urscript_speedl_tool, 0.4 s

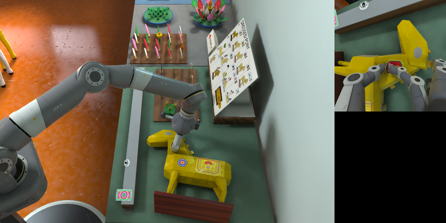R 26 1184 777, -25 95 -19, 21 24 95, 9, tips 0 -25 175, 30 113 166, 0 7 175, -30 112 167. Base. Camera 1266, -1 78 63, 100 1 0

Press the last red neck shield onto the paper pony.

speedl(in_tool([0.002, 0.001, -0.001, 0.12, -0.01, 0.04]), a=5)
rq_move(214)
set_thumb([0.000, -0.010, 0.000])
set_index([0.000, 0.013, -0.010])
set_middle([0.000, 0.000, 0.000])
set_ring([0.000, 0.010, -0.008])
set_base([0.000, 0.000, 0.000])
